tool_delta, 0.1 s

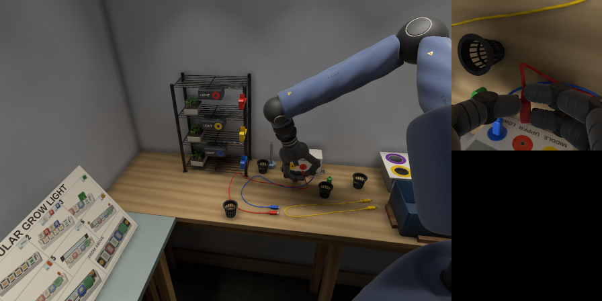R 274 761 942, 36 93 4, -93 36 13, 5, tips 0 -17 157, 15 6 160, -15 14 160. Base. Camera 820, -3 55 84, 100 5 0

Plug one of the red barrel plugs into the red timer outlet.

R489503516501502506495t500514493i500488493m500488494 B500500500
